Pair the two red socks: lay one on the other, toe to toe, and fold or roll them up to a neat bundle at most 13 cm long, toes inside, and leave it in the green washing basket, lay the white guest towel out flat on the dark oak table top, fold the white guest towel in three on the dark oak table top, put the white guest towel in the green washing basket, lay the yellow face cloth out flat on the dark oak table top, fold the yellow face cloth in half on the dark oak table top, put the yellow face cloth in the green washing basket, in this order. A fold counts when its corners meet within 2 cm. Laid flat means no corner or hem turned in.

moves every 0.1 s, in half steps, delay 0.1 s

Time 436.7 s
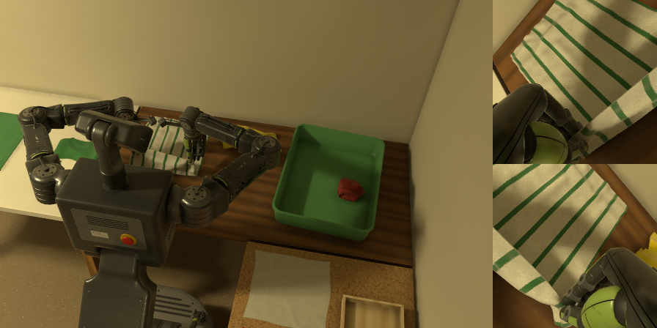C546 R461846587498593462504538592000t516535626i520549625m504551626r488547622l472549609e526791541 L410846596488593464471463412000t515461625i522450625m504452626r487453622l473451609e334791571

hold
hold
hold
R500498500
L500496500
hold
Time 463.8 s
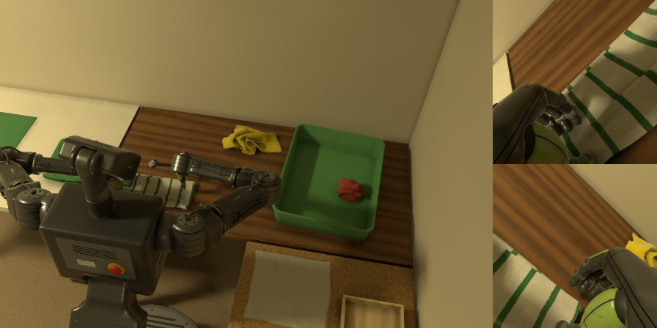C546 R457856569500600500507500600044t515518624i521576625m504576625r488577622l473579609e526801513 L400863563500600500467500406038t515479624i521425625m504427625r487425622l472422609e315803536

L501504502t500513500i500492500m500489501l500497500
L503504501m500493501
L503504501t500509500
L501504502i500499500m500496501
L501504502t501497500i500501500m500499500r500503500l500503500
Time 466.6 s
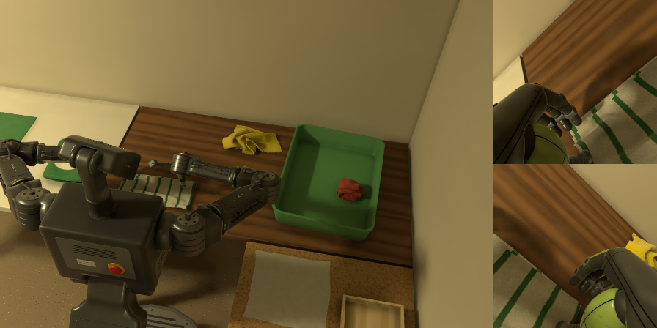C546 R457856569500600500507500600044t515518624i521576625m504576625r488577622l473579609e526801513 L401854574500600500474500404031t515474624i521429625m504427625r487429622l472427609e318799540

Lt500496499i500503500m500502500
hold
R499500498 Lt500506501i500499501r500499500l501499500
R499510498500502500500 L501514502500498500500i500497500
R499524496 L503534508500496500500i500498500
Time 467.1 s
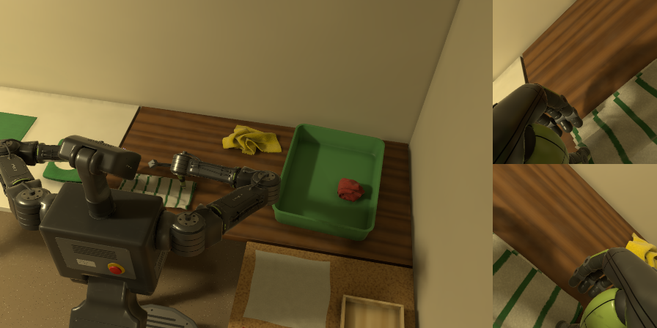C546 R457856569500600500507500600044t515518624i521576625m504576625r488577622l473579609e526801513 L401854574500600500474500403029t515473624i521430626m504429625r487429622l472427609e318799540

R499528496500502500500e494510502 L502536506
R499524498 L501524502
R500516500 L499518498
R499516496 L501516497
R499510498 L501510497
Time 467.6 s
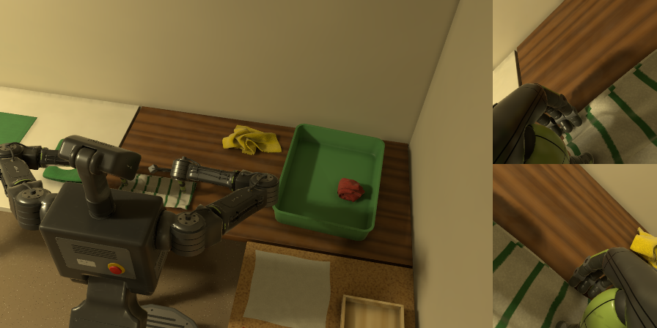C546 R456863569500600500509500600044t515518624i521576625m504576625r488577622l473579609e525804513 L401862576500600500475500403033t515478625i521429625m504429625r487428622l473426609e320803540

R499504498 L499504498m500499501
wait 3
Li500499501
hold
R501500497 Li501499500m500498501
Li501498500
Lt501499500
Lt501499499
Rt500499501
hold
hold
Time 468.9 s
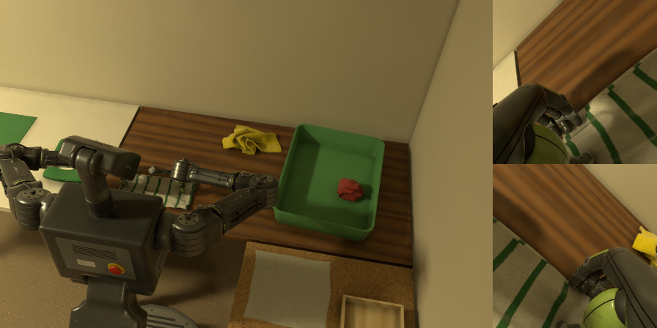C546 R456864568500600500509500600043t515518624i521576625m504576625r488577622l473579609e524805512 L401863576500600500475500403033t515478624i521429625m504429625r487428622l473426609e320804540

R499504498t500498500 Li500498500m500497501
R499506498
Lt500500501
hold
Rt500498500
Li499499500
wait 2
Rt501498500 Lt500507500i500493500m500491501r500494500l500494500
L500504500t500508500i500492500m500489501
L501504502t500509500i500493500m500489501
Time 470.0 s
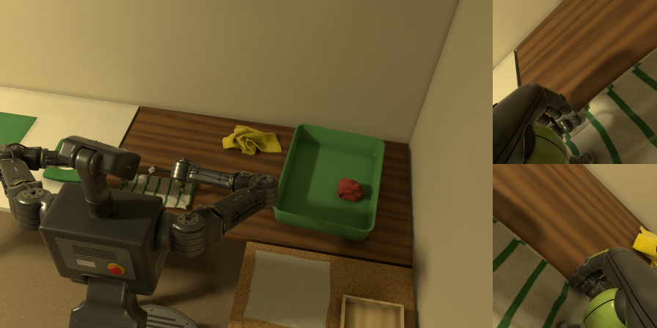C546 R456864568500600500509500600044t515518624i521576625m504576625r488577622l473579609e524805513 L402863576500600500475500403034t515477625i520428625m504429625r487428622l473426609e320804540

Rt501497501 L501504502t500507500i500496500m500491501
L501504502
L499504503t501504500i501499500
L499504503t501499500m500497501r500503500l500503500
Lt501492499i500503500m500501500
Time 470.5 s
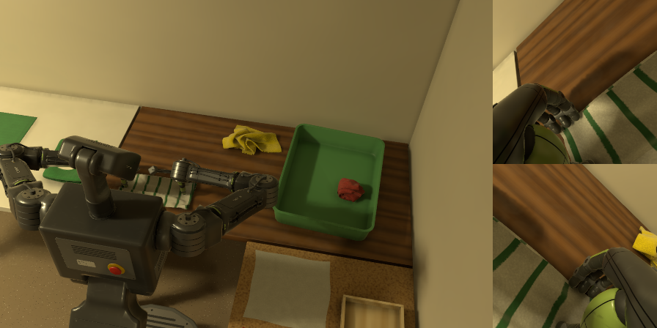C546 R456864568500600500509500600044t515518624i521576625m504576625r488577622l473579609e524805513 L402863577500600500475500403050t515486624i521420625m504421625r487423621l473421609e320804540

Lt500490499i500504500
Lm500501500
Lt500494500i500503500m500502500r500501500l500501500
Lt500498500r500502500l500502500
Ll500503500
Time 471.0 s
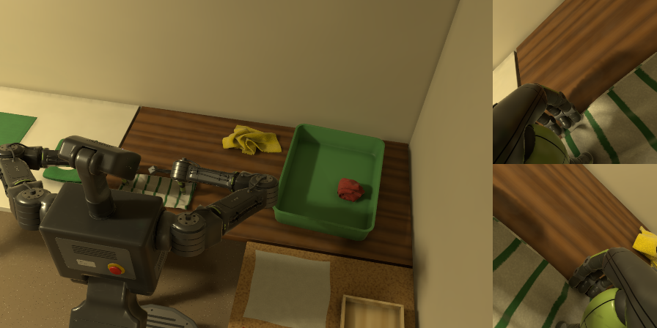C546 R456864569500600500509500600044t515517625i521576625m504576625r488577622l473579609e524805513 L402863577500600500475500403040t515478623i521422625m504423624r487426622l473423609e320804540

Lt500501501r500502500
R501504497 L499502496m500501501r500502500
R501496496 L499494496l500501500
R500488494t501496500i500501500m500501500r500501500l500501500 L498486494t500501500r500502500l500502500
R500486489 L499484492i500501500m500502500
R500488487t500500499 L498490488i500501500l500502500e498490501
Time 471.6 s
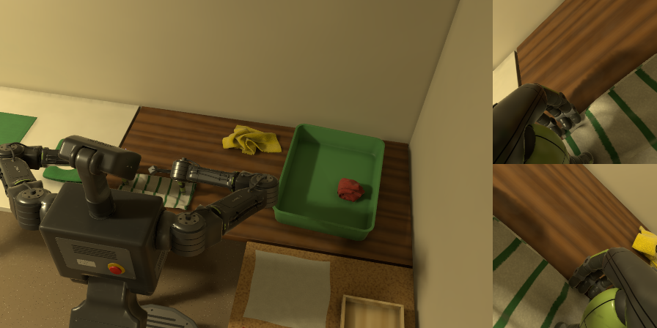C546 R456863568500600500509500600046t516515625i521577625m504576625r488577622l473579609e525805512 L402862577500600500475500403038t515477624i521424625m504424625r487429621l473427609e320803540

R500498487t499502500 L498498490t500506500i500498500m500498500r500492500l500492500
R498506490 L499506492l500492500
R500514494 L501512496
R499514498 L499514498
L499508498t500501500
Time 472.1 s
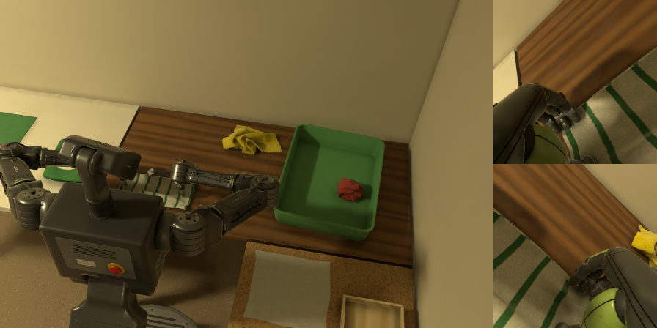C546 R456864566500600500509500600046t515516625i521577625m504577625r488578622l473580609e525805512 L401862575500600500475500403044t515483624i521423625m504423625r487422622l473421609e320803540

R501506497
Rt501501500
Lt500501500m499498500
Lm499498501
Rt501505500i500495500m500495500r500495500l500494500 Lt500495500i500505500m500504501r500505500l500505500
L499504496m500504501
R501504496i500495500m500495500r500494500l500494500 L498504494m500504500r500505500l500505500
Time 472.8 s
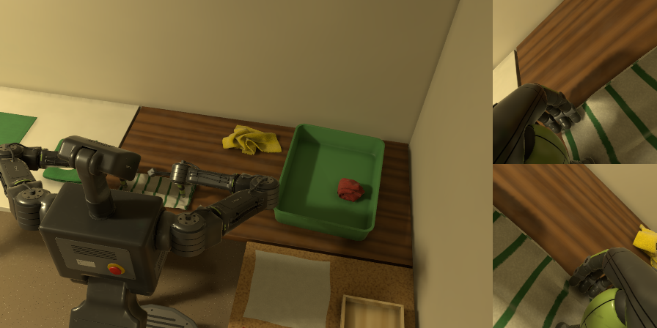C546 R456864566500600500509500600045t515516624i521576625m504576625r488577622l472579609e525806512 L401863575500600500475501403044t515483624i521424625m504424625r487423622l473421609e320803540

R502504493t500505500i500495500m500495500r500494500l500495500 L497504492t500496500i500505500m500505500r500505500l500505500
R502504493t500505500i500495500m500495500r500494500l500495500 L497504492t500496500m500505500r500505500l500505500
R500504494t500505500i500495500m500495500r500494500l500495500 L497504492i500505500r500505500l500505500
R500504494t500505500i500495500m500495500r500494500l500495500 L497504492t500496500i500505500m500504500r500505500l500505500
R502504493t501506500i500495500m500495500r500494500l500495500 L497504492t500496500i500505500m500504500r500505500l500505500
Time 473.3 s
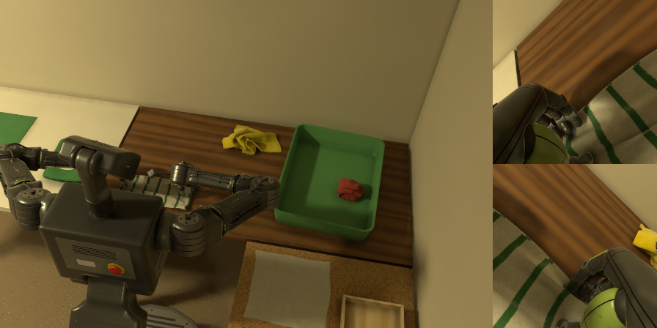C546 R456864565500600500509500600033t514520625i521568625m504568625r488567622l472569609e525806511 L401863574501600500475501403031t515477624i521431625m504431625r487431622l472430609e319803540

R502504493t501506500i500495500m500495500r500494500l500495500 L497504492t500496500i500505500m500504500r500505500l500505500
Rt501506500i500495500m500495500r500494500l500495500 L497504492t500495500i500505500m500504501r500505500l500505500
R500504494t500507500i500495500m500495500r500494500l500495500 L497504492t500495500i500505500m500504501r500505500l500505500
R502504493t500507500i500495500m500495500r500494500l500495500 L497504492t500495500i500506500m500504500r500505500l500505500
R502506493t500508500i500494500m500495500r500494500l500495500 L497504492t500495500i500506500m500505500r500505500l500505500
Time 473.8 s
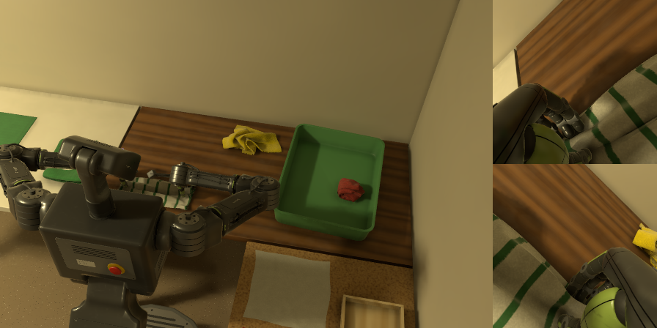C546 R456864563500600500509500600020t515526625i521561626m504560625r488558622l472561609e525806511 L401863573501600500475500403019t515472624i521437626m504437625r487439622l472438609e319803539

Rt501508500i500494500m500495500r500494499l500495500 L497504492t500495500i500506500m500505500r500505500l500505500
R502506493t501504499i500494500m500494500r500494499l500495500 L497504492t500494500i500507500m500505500r500505500l500505500
R502506493i500493500m500494500r500495500l500495500 L497504492t500494500i500507500m500505500r500505500l500506500
R502506493i500493499m500494499l501495500 L497506491t500492500i500509499m500506500r500505500l501506500
R501506491i500493498m500493499l501495500 L497506491t500491499i500510497m500506499r500505500l501505500
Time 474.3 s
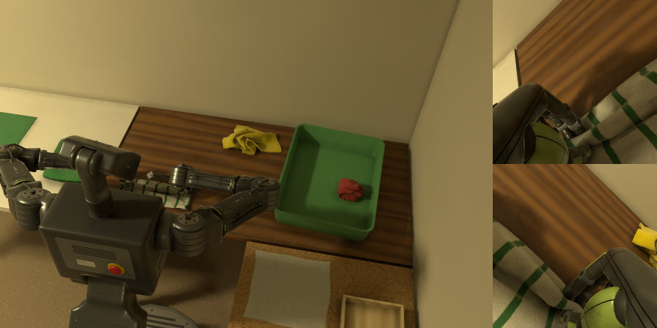C546 R456864563500600501509499600009t515530625i521554626m504553626r487549622l472554609e526806511 L401862572501600500475501403010t515468625i521444627m504442626r487447622l472446609e318803539

R501506491t500507499i499497499m500498499 L497506491t500493498i499507498m500502499r500505500
R501506491t500512497i499495498m500497498 L495506491t501488496i499508497m500504498
R501506491t501517496i499494498m501497498 L495506493t501484495i499511496m500505498
Lt501483495i499511496
hold
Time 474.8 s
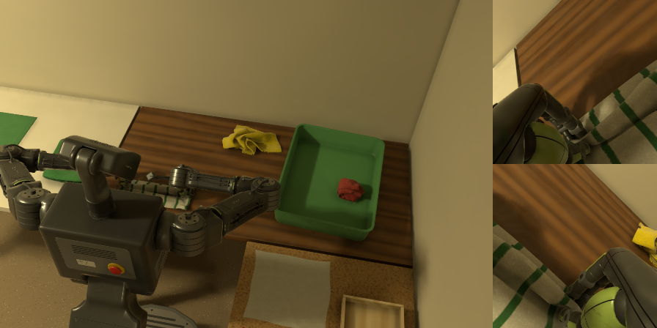C546 R456864562500600501509499600004t515532625i521551626m504551626r487547622l473549609e526806511 L401863571501600500475501403003t515465625i521448626m504445626r487453622l473451609e318804539

Ri499492497m500495498 L498504494
R501504496
Rt501515496
L497504497
hold
Ri500491497m500494498
R502502495 L497502497
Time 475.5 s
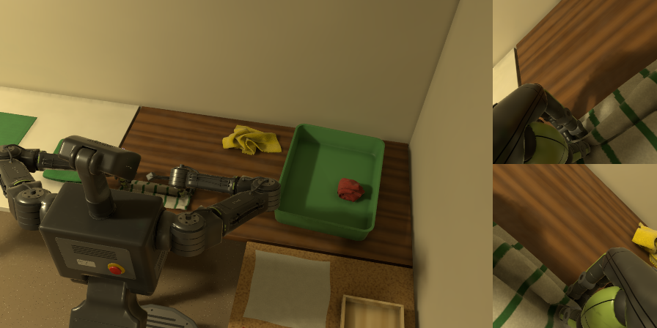C546 R456864561500600501509499600003t516534625i521551626m504551626r487547622l473549609e526806510 L400862571501600500475500403003t515464626i522448626m503445626r487453622l473451609e318804539

R502490493e503490501 L498488494
R501476491t500516495m501494497e505482502 L497474492
R499464492i498491496e503482503 L497464492
R499462492e503480503 L497462492
R501464491 L499462492
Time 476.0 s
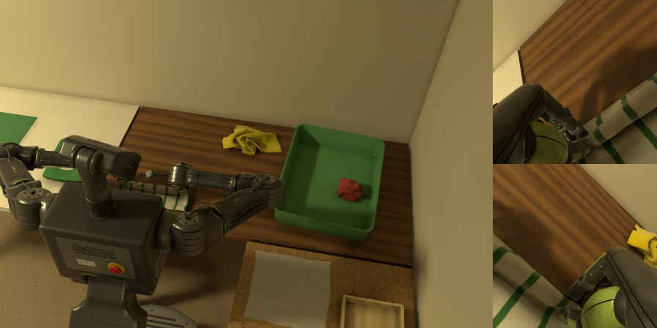C546 R455858560500600500509500600002t516533625i521550625m504550626r487547622l473549609e526804511 L400857569500600500475500403002t515464626i522449626m503446626r487453622l473451609e317801539

R500466494 L499468492
R501480496m500494497 L499480496
L499492498
hold
hold
hold
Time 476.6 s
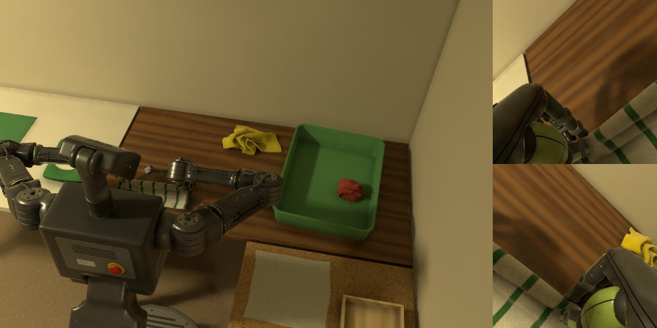C546 R455853559500600500509500600002t516532625i521549625m503550626r487547622l473549609e527800511 L400852568500600500475500403002t515464626i522449626m503446626r487453622l473451609e317799539

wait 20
R500478494 L498480494
R500460489 L498462490
R500452487 L499454485
R499452485 L499454485e501474504
R499452485500502500500 L498456488501498502500e502472506
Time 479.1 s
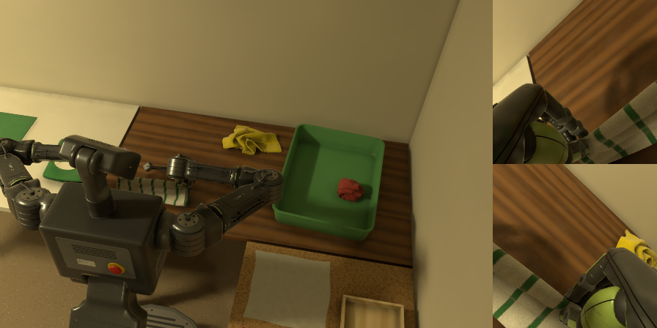C546 R455847557500600500509500600002t516532625i521549625m503550626r487547622l473549609e527797512 L400846567500600500475500403002t515464626i522449626m503446626r487453622l473451609e316796539

R500452487 L498454488
R498452488 L500454487
R498458488 L500458487
R499472492 L499474492
L499490496
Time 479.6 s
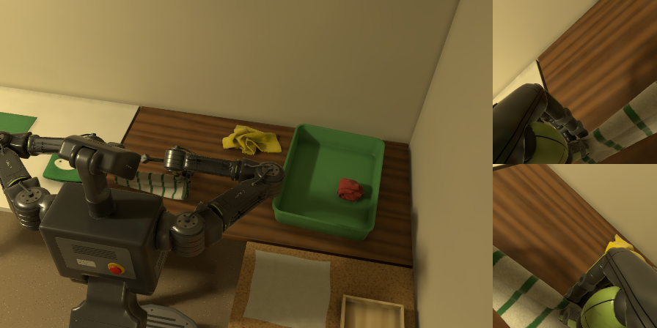C546 R454834554500600500510500600002t516532625i521549625m503550626r487547622l473549609e527791513 L399834564500600500476500403002t515464626i522449626m503446626r487453622l473451609e316790540

R501498497
hold
hold
hold
hold
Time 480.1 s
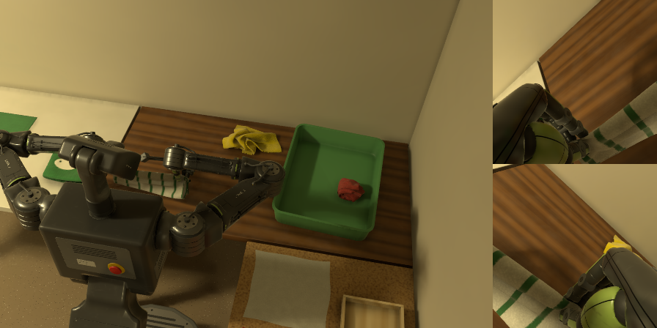C546 R454833554500600500510500600002t516532625i521549625m503550626r487547622l473549609e527791513 L399833563500600500476500403002t515464626i522449626m503446626r487453622l473451609e316789540

hold
R478490514500506500500e469488526 L482490526500504500500
R454482531500510500500e446484549 L464482553500508500500
R442478540500512500500e434486553 L452480566499510498500
R443482537499512498500e430492548 L453480564499510498500
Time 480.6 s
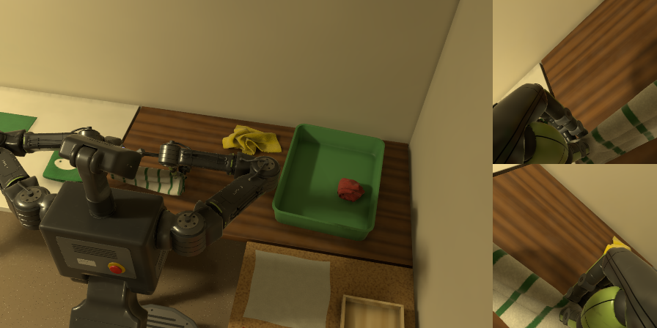C546 R450831558499600500513500599002t515532625i521549625m503550626r487547622l473549609e522789518 L396831569499600500474500404002t515464626i522449626m503446626r487453622l473451609e312788537

R444474539502512499500e433484543 L455474565502510499500
R447482536500512500500e435486538 L457480562502510499500
R447480536501512502500 L458480562502510499500
R446476539503512501500 L457476564502510499500
R448478538502512499500 L457478564500510500500
